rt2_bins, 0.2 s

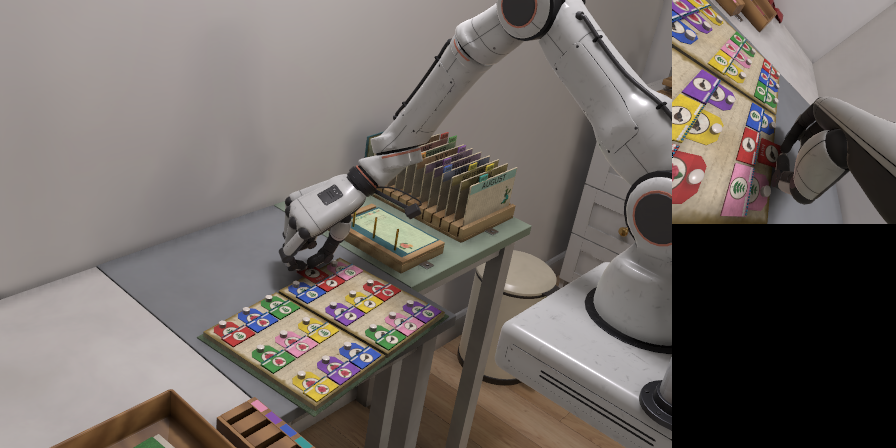R 667 104 19, 25 6 -97, 17 98 11, 0, tips 24 52 155, 26 79 157, 9 64 89, -14 61 79, -31 60 72. Base. Camera -253 1001 825, 60 -64 -48, -69 -72 9

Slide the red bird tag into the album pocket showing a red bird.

0 124 128 127 128 128 128 255 128 128 128 128 128 128 128 128 128 128 128 128 128 128 128 128 128 128
